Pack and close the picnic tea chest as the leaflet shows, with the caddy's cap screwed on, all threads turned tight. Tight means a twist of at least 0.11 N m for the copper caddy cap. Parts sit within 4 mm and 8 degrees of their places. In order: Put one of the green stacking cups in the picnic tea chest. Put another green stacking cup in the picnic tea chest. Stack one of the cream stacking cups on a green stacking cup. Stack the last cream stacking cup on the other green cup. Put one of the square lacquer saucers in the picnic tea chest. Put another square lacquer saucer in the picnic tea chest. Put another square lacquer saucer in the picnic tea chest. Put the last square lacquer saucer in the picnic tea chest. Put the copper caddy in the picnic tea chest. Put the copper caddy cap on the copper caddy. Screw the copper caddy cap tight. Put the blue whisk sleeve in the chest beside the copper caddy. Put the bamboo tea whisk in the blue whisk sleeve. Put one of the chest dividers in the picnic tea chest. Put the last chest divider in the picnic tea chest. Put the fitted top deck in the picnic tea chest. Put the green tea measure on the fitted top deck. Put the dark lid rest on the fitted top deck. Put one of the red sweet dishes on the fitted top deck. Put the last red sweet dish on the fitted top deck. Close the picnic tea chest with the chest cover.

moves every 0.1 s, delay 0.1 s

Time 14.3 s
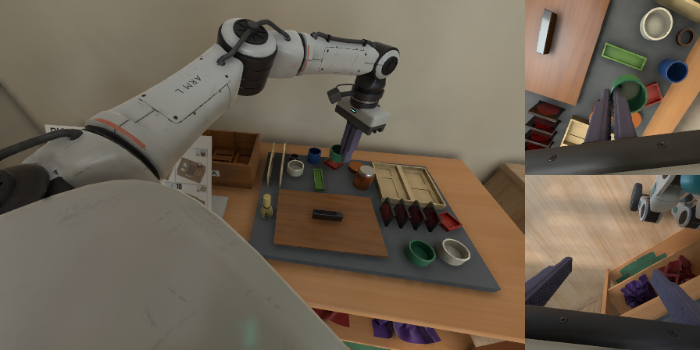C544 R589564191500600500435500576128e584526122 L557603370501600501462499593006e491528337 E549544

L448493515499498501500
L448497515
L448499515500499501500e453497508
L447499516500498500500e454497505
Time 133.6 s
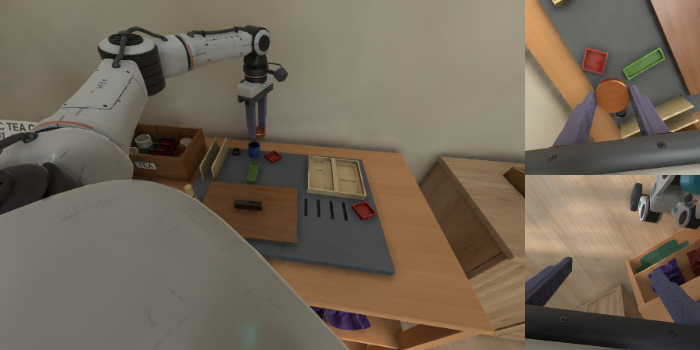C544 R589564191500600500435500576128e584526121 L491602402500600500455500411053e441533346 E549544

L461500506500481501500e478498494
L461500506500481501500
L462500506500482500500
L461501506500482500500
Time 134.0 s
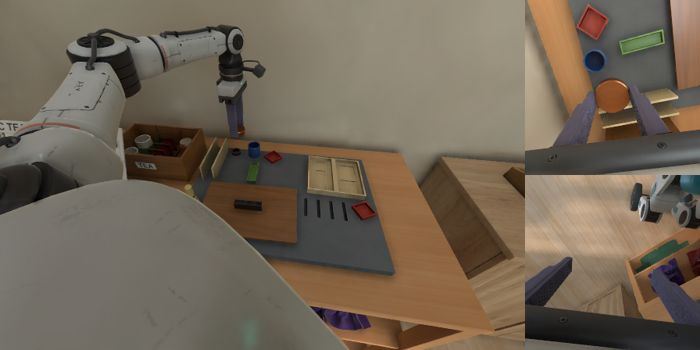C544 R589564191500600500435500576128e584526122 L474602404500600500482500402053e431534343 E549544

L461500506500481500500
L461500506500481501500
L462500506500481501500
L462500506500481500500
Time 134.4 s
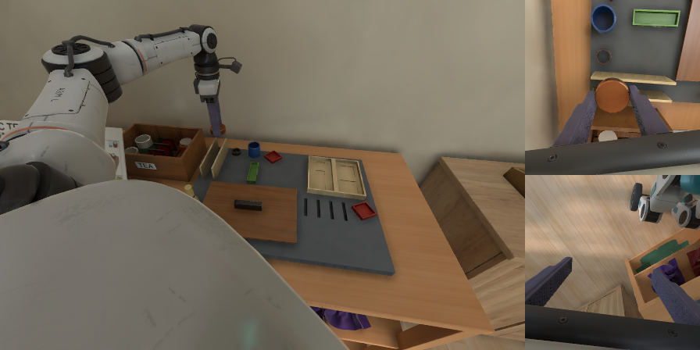C544 R589564191500600500435500576128e584526122 L457602407500600500511500401053e423536340 E549544

L462501505500482500500
L461502505500482500500
L461504506500482501500
L463505506500482501500
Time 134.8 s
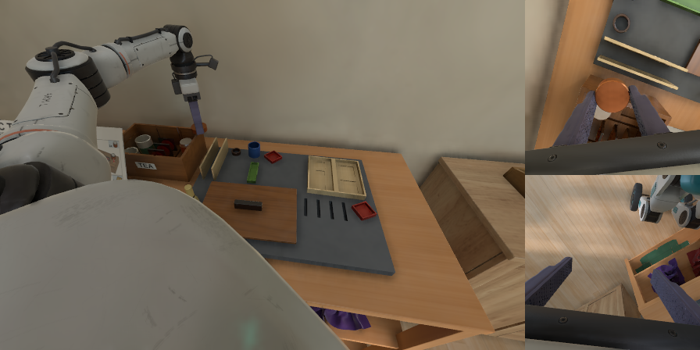C544 R589564191500600500435500576128e584526122 L440603409500600500538499408053e418537338 E549544

L471507505501485501500
L479508504501490500500
L488505502500495500500
hold
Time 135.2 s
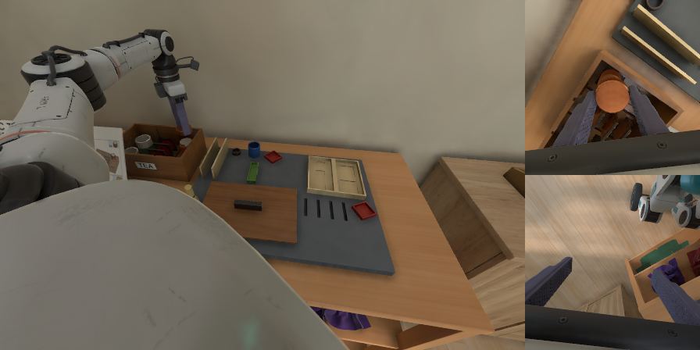C544 R589564191500600500435500576128e584526122 L427606412500600500558500419053e416538337 E549544

hold
hold
hold
L501509501
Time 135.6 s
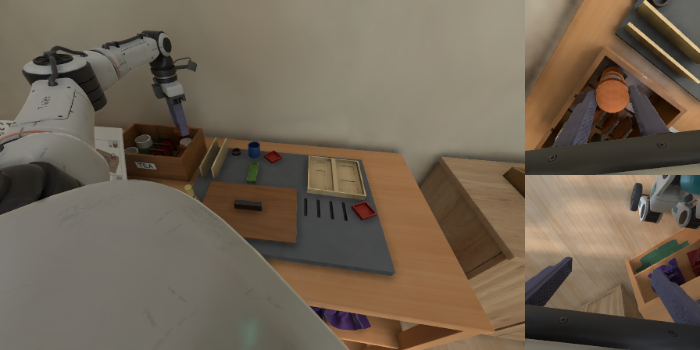C544 R589564191500600500435500576128e584526122 L426606412500600500559500419053e416538337 E549544

L501518501500499500500
L500521501
L500519500
L500514500
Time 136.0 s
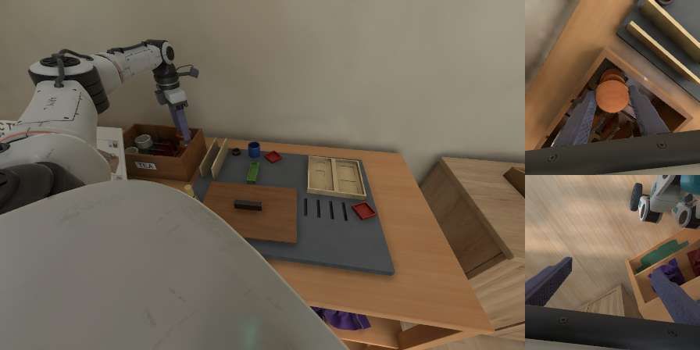C544 R589564191500600500435500576128e584526121 L426613412500600499560500420053e417540338 E549544

L500511500
L500510500
L500510500
L500507500
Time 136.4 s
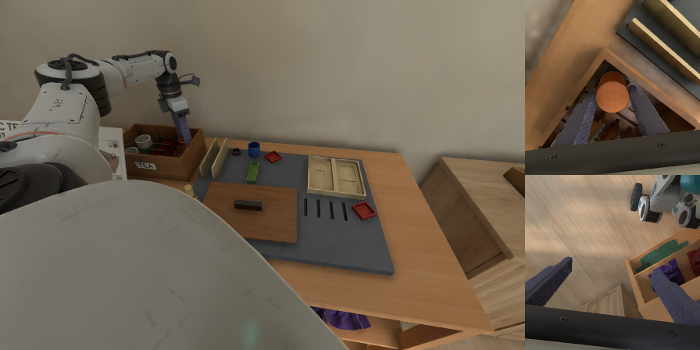C544 R589564191500600500435500576128e584526122 L426618412500600500560500420053e418541338 E549544

hold
hold
hold
L500507500500523500500
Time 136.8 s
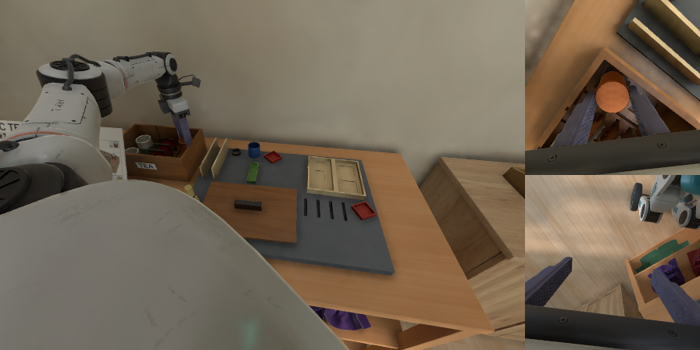C543 R589565191500600500435500576128e584526122 L426618413500600500560500420053e418541339 E549544

L500507500500545500500e498499500
L500507500500553500500e500499500
L500507500499554500500e501501501
L500507500499555500500e500502501
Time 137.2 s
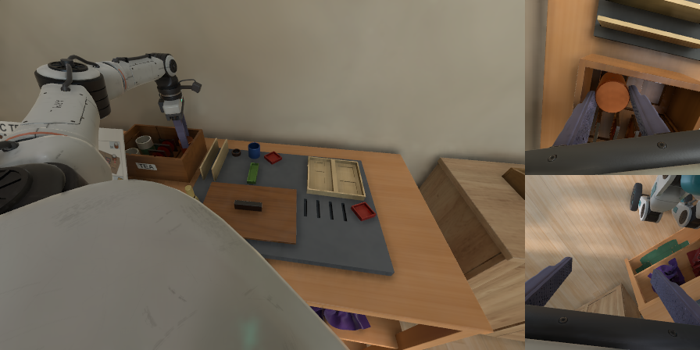C543 R589565191500600500435500576128e584527122 L426619413500600501511501401053e417541339 E549544

L500507500499555501500e500501500
L500507500500554501500
L500507500499554500500
L500506500499554500500
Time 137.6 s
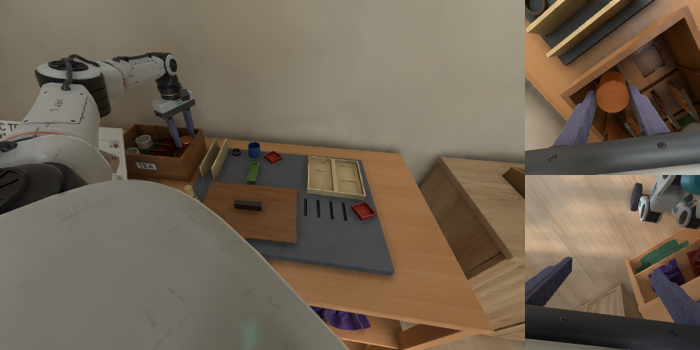C543 R589565191500600500435500576128e584527122 L426619413500600501435501424053e417541338 E549544

L500506499500554500500
L499506499500555500500
L499506499499555501500
L500506499499554501500e502499502
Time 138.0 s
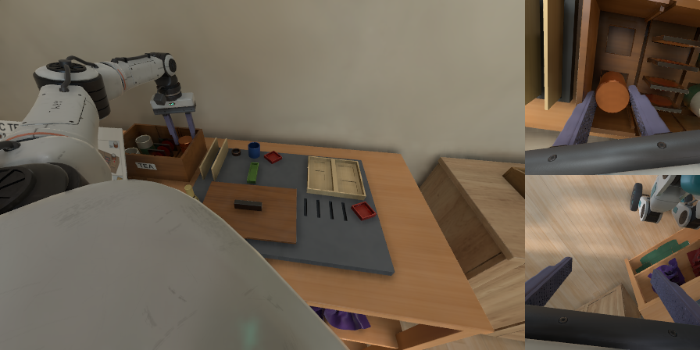C543 R589565191500600500435500576128e584527122 L426619413501600501400501495053e417542338 E549544

L499506500499554501500e501499501
L499506500500554501500e500500501
L499506499500554501500
L499506500500554501500
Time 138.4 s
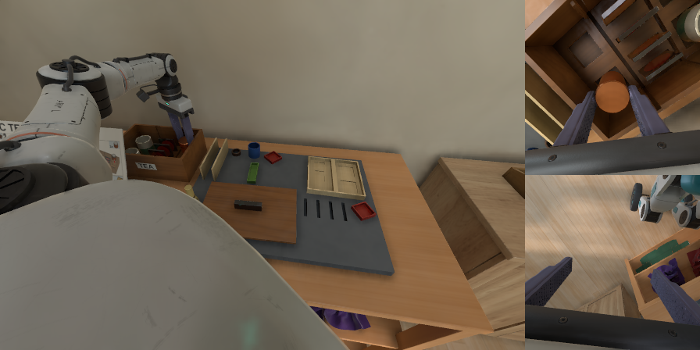C543 R589565191500600500435500576128e584527122 L426619413500600500428500569053e418542339 E549544

L499505500499555501500
L499505500499555501500
L499505500500554500500
L499505500500554500500
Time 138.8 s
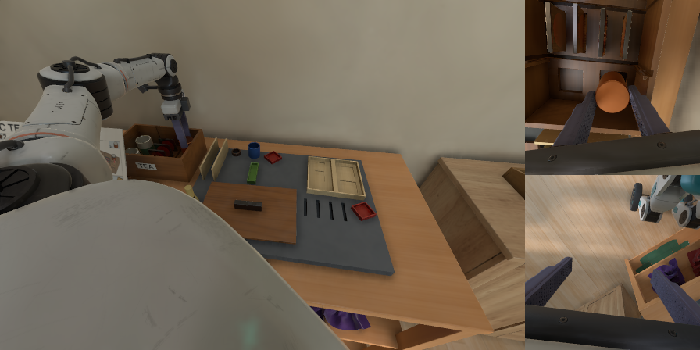C543 R589565191500600500435500576128e584527122 L426619412500600500501500600053e418542339 E549544

L499505500500554501500
Re500500501 L499505500500554500500e500498500
L499505500500551500500e500498500
L499505500500532500500e499500500
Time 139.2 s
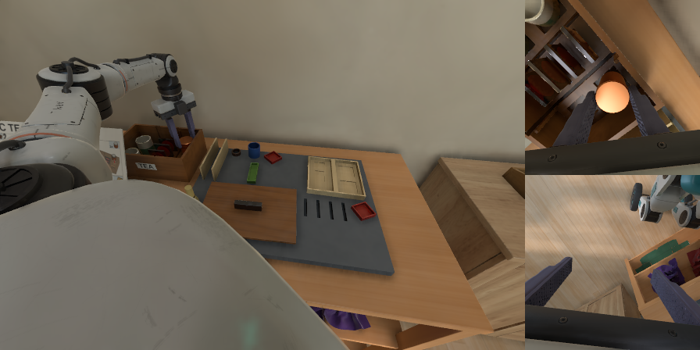C543 R589565191500600500435500576128e584527122 L426619412500600500573500568053e418542339 E549544

hold
L499504500500502500500
hold
hold
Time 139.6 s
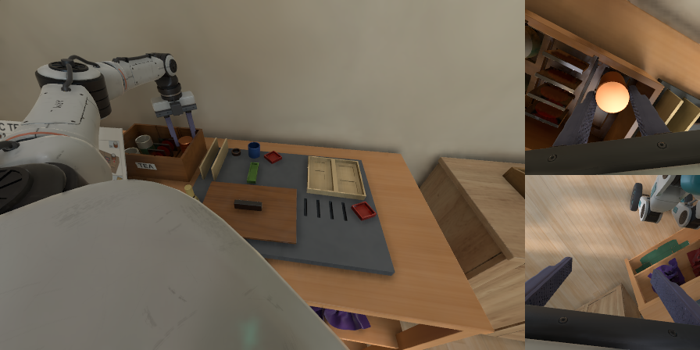C544 R589564191500600500435500576128e584527122 L426619412500600500589500545053e418541338 E549544

L499502500
L499499500500500500510
L499499500500500500505
hold
hold
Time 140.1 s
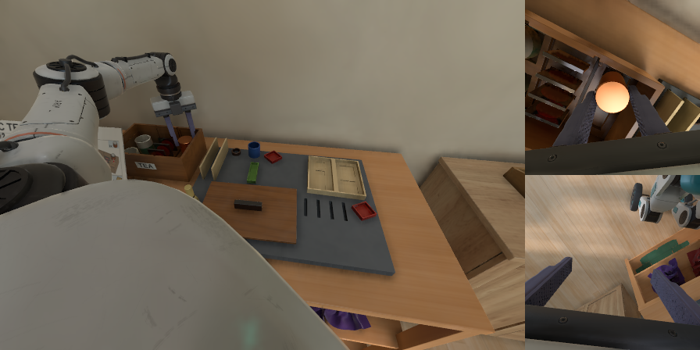C544 R589564191500600500435500576128e584527121 L426619412500600500589500545053e417541338 E549544

hold
hold
L500499500
L500493500
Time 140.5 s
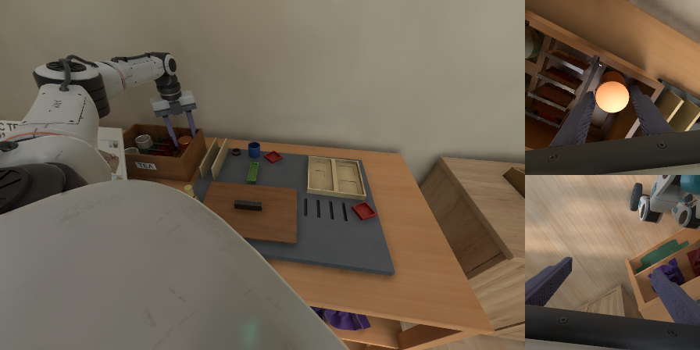C544 R589564191500600500435500576128e584527122 L426619412500600500589500545058e417541338 E549544

L500486500
L501479500
L500476500500496500500
L500484500500478500500
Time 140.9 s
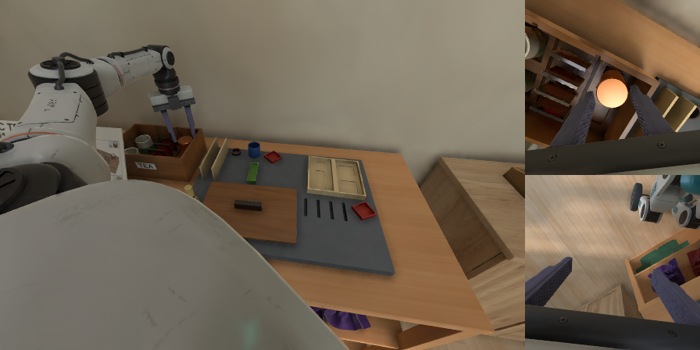C544 R589564191500600500435500576128e584527122 L426613412500600500589499545058e416540337 E549544

L500495500499458500500
L500501500499449500500
L500501500500447500500
L500500500500447500500
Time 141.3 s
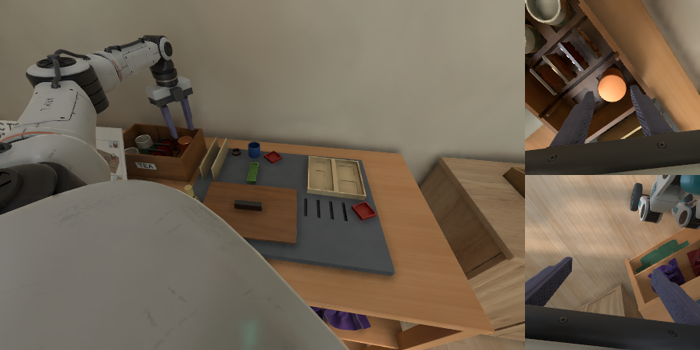C544 R589564191500600500435500576128e584527122 L426609412500600500554500584058e417540338 E549544

L500500500500447500500
L500500500500447500500e501497500
L500500500500447500500
L500500500500447500500
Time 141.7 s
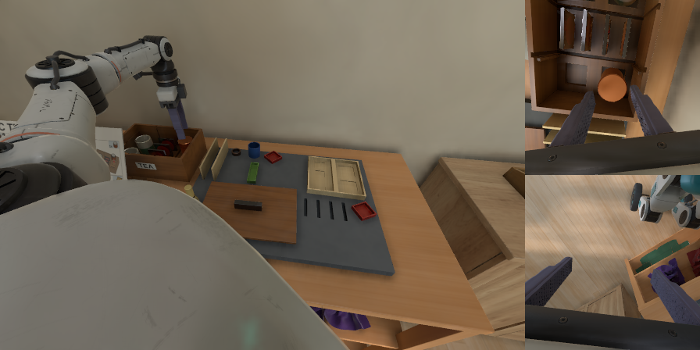C544 R589565191500600500435500576128e584527122 L426609412500600500477500597058e416540337 E549544

L500501500499447500500
L500500500500447500500
L500500500500447500500
L500500500500447500500
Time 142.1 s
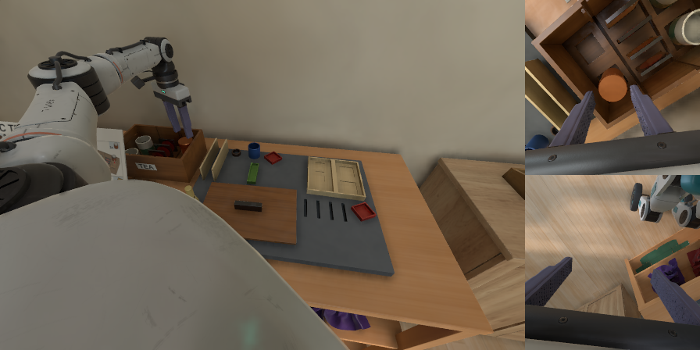C544 R589565191500600500435500576128e584528122 L426610412500600500414500550058e416540337 E549544

L500500500500447500500
L500500500500448500500
L500500499500448499500
Re499500500 L500500500500447499500e500497500
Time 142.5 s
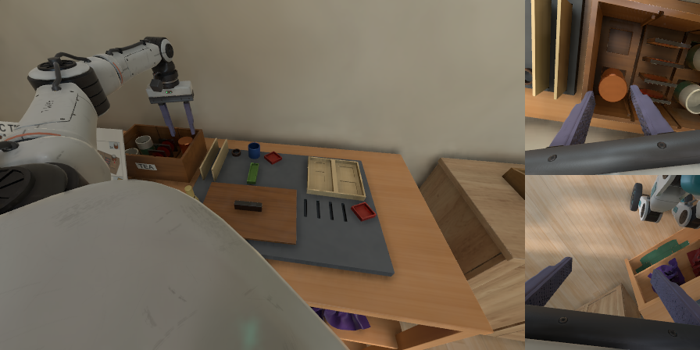C544 R589565191500600500435500576128e584528122 L426610412500600500404500473058e417541338 E549544

L500500500500447500500
L501499500500447500500
L500500499500447500500
L499501500500447500500
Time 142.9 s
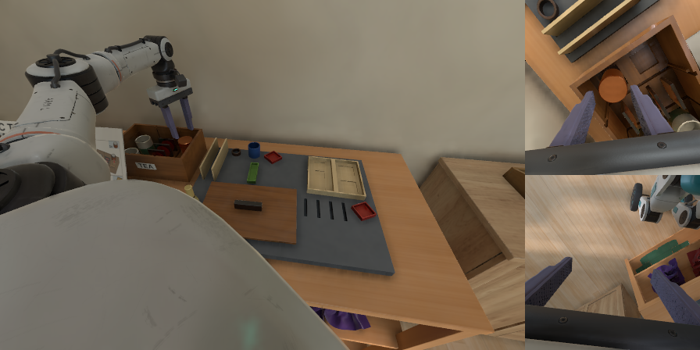C544 R589565191500600500435500576128e584527122 L426609412500600500453500412058e416540337 E549544

L500501500500447500500
L501500501500447500500
L500500500500451500500
L500500500500470500500
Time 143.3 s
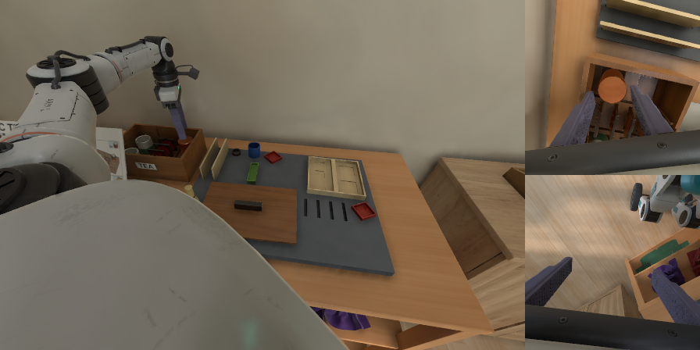C544 R589565191500600500435500576128e584527122 L426609412500600500531500405058e417540338 E549544

L500500500500490500500
L500500500
L500500500500500500500
L499502500
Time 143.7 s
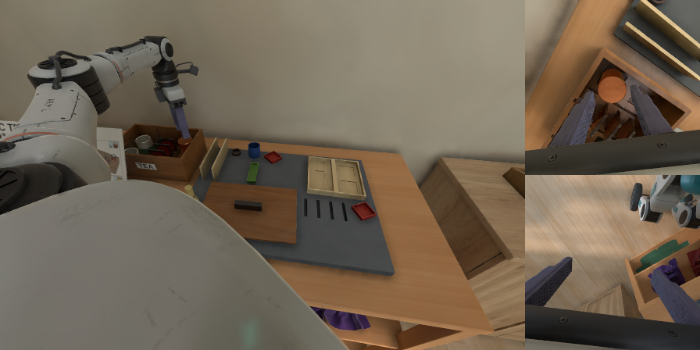C544 R589565191500600500435500576128e584527122 L426609412500600500555500417058e417540338 E549544

L499511500
L499520500
L499522500
L499519500
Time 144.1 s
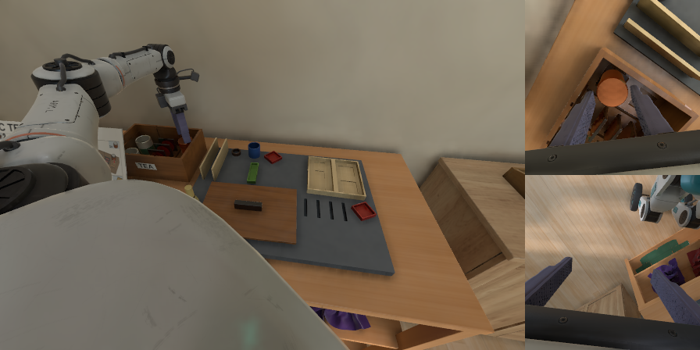C544 R589565191500600500435500576128e584527122 L426615412500600500556500417058e417541338 E549544

L500511500
hold
hold
L500499500501500500460
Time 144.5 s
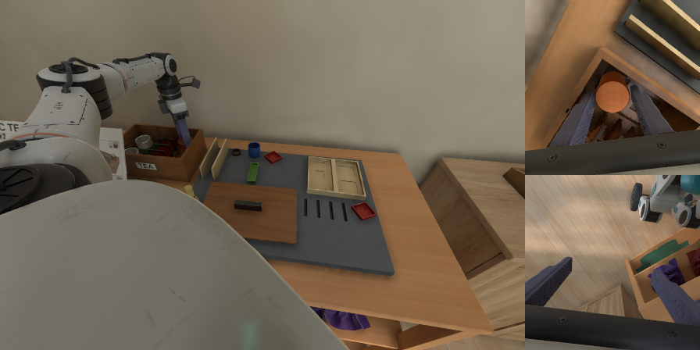C544 R589565191500600500435500576128e584527122 L426619412500600500556500417058e418542338 E549544

L500500500501500500460
L500500500500500500460
hold
hold
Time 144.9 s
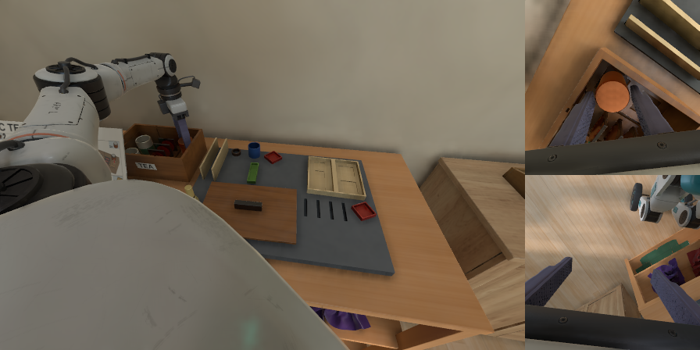C544 R589565191500600500435500576128e584527122 L426619412500600500556500417053e417542338 E549544

L500500500500500500490
L500500500500500500490
L500503500500500500490
L500506500
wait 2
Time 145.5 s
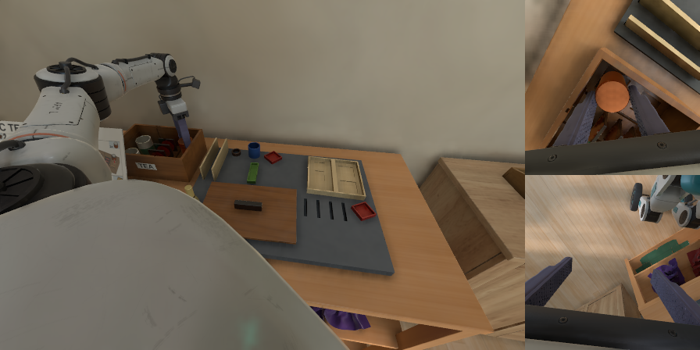C543 R589565191500600500435500576128e584527122 L426619412500600501556501417053e417542338 E549544

hold
hold
L500507500499522500500
L500507500499544500500
L500506500500551500500
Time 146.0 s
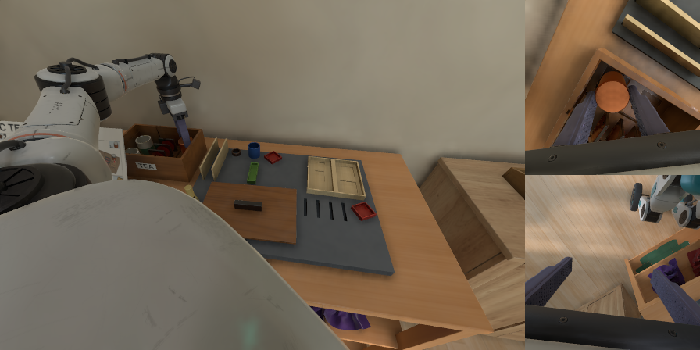C543 R589565191500600500435500576128e584527122 L426619412500600500545500410053e417543338 E549544

L500506500500552500500
L500506500499553501500
L500506500499553501500
L500506499500552500500
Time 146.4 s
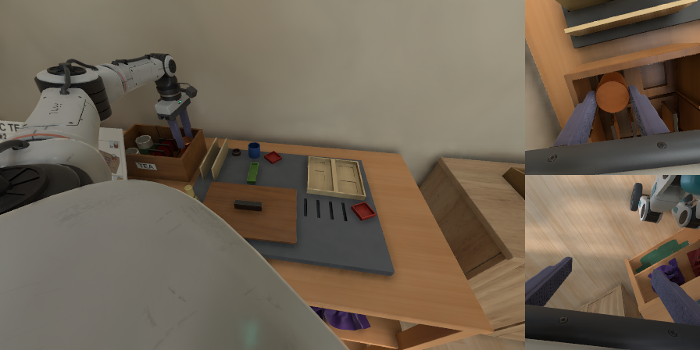C543 R589565191500600500435500576128e584527122 L426619412500600501469501405053e417543338 E549544

L500506499500552500500
L500506499499552501500e502499502
L499505499499553501500e502499502
L499505499499553501500e501500501
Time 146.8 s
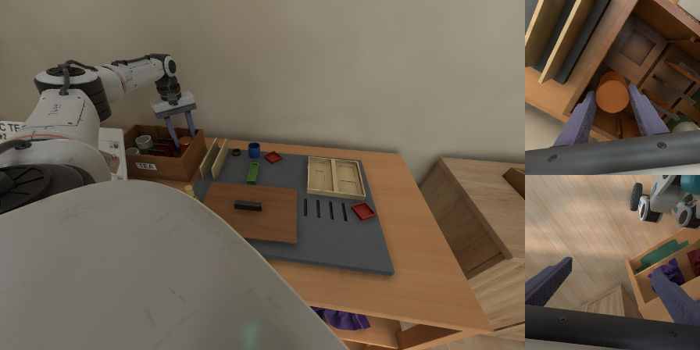C543 R589565191500600500435500576128e584527122 L426620412501600501411501454053e417543338 E549544

L499505499499552501500e501500501
L499505499499552501500
L499505499500552501500
L499505499500552501500
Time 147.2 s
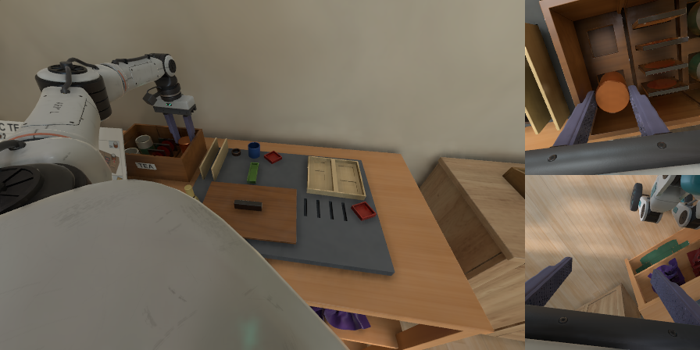C544 R589565191500600500435500576128e584527122 L426619412501600500405501531053e417542338 E549544

L499505499500553501500
L498505499500553501500
L498505499500552501500
L498504500500552501500
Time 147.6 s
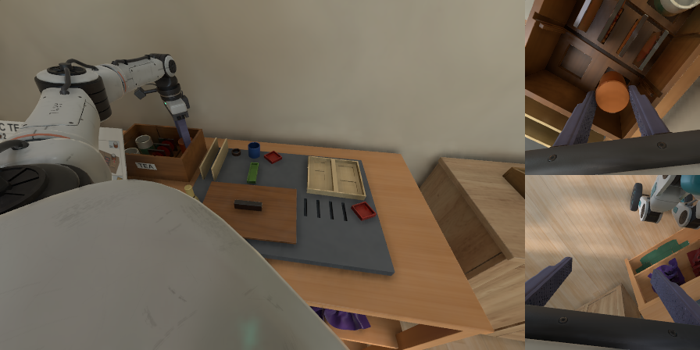C544 R589565191500600500435500576128e584527122 L426620412501600501455500589053e417543338 E549544

L498504500500550501500
L498505500500538501500
L498505500500526501500
L498506500500521501500
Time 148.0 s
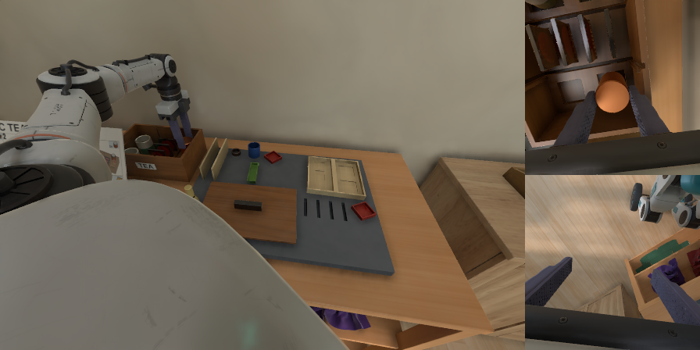C544 R589565191500600500435500576128e584527122 L426620412501600500522500597053e417543338 E549544

L498506500500519501500
L498506500500519500500
L498507500500519500500
L498507500500519501500e499499500
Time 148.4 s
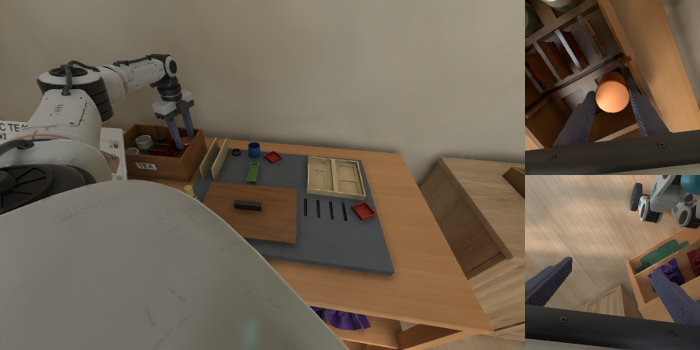C543 R589565191500600500435500576128e584527122 L426620412501600500550499587053e417544338 E549544

L498508500500520501500e500499501
L498508500500520500500e500500501
L498509500499520500500e501500501
L498509500499520501500
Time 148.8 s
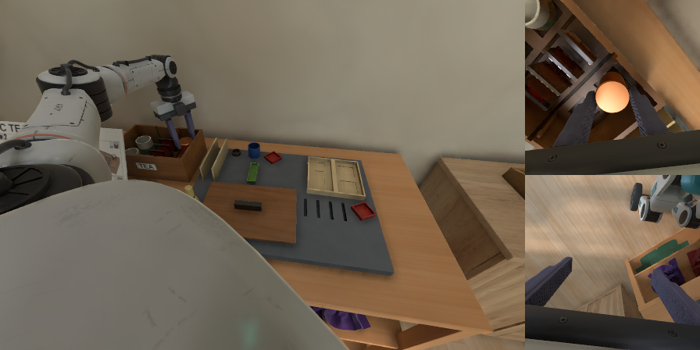C543 R589565191500600500435500576128e584527122 L426620412501600501572499569053e417543338 E549544

L499509500500519501500
L499509500500519501500
L498509500499519500500
L497510500499512500500
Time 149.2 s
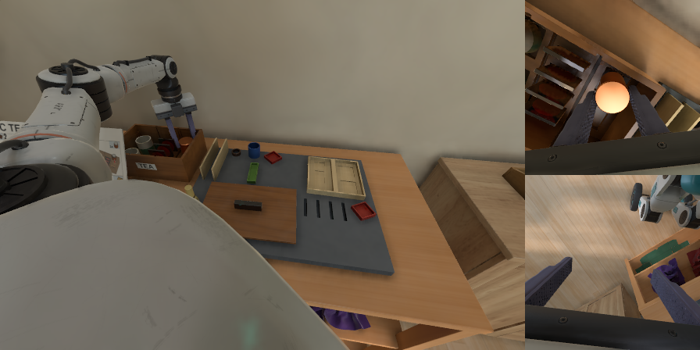C543 R589565191500600500435500576128e584527122 L426620412500600501588499547053e417543339 E549544

L498510500500505501500
hold
hold
L498504500
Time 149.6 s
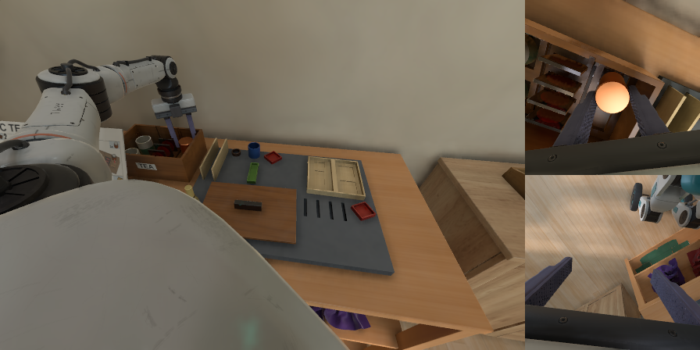C543 R589565191500600500435500576128e584527122 L426620412501600501592499538053e417543338 E549544

L498499500499501500510
L498498500499501500504
L499498500
hold
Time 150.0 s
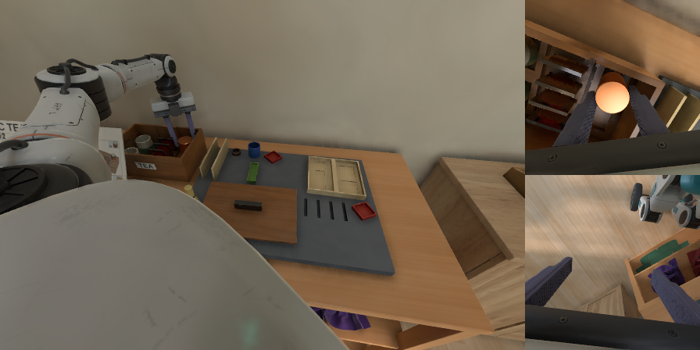C544 R589564191500600500435500576128e584527121 L426620412501600500593499537058e417543338 E549544

hold
hold
hold
hold
L500489500
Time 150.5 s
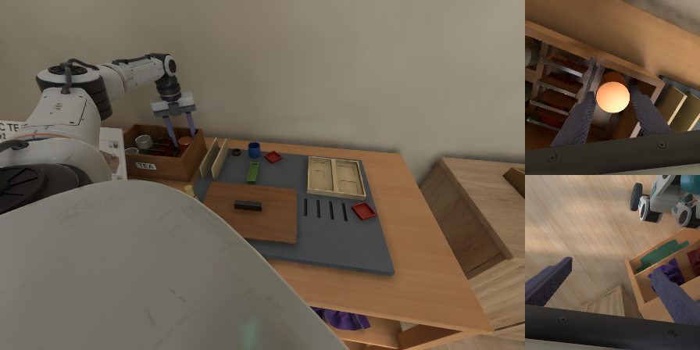C544 R589565191500600500435500576128e584527122 L426620412500600500593500537057e417543338 E549544

L502477500
L509471499500499500500
L519470499500498500504
L537477499500496500500
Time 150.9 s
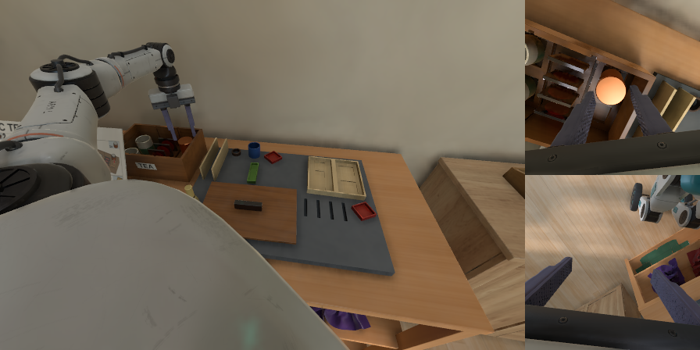C544 R589565191500600500435500576128e584527122 L427612412500600500593500538056e416541337 E549544

L548487497500494501500
L554495497500494500500
L554499497500494500500
L554500497500494500500
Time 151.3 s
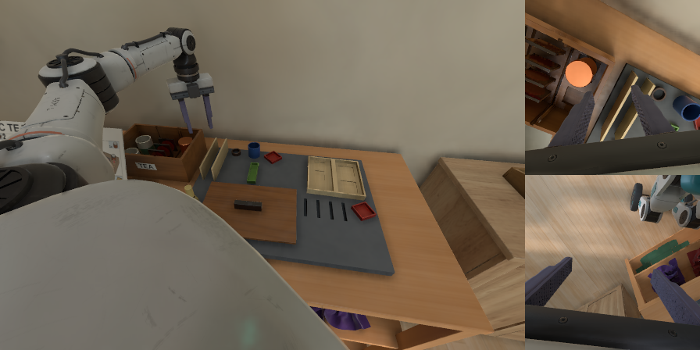C544 R589565191500600500435500576128e584527122 L446604411500600501590500544061e421540340 E549544

L554501498500494499500e527496510
L554503498500494499500e530496510
L553506497500494500500
L548511497500494500500
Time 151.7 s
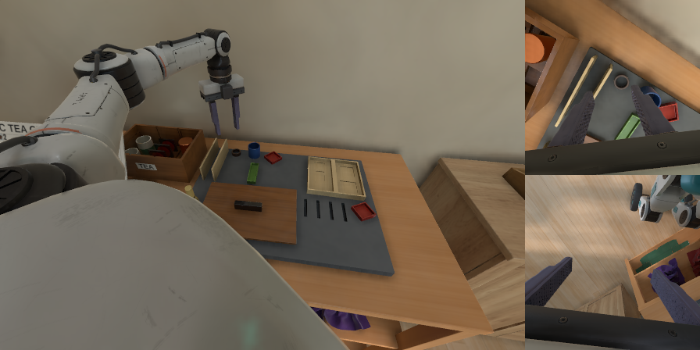C544 R589565191500600500435500576128e584527122 L470605410500600500585500553061e433539344 E549544

L542514498500495499500
L529516499500497499500
L517516499500498500500
L508510500
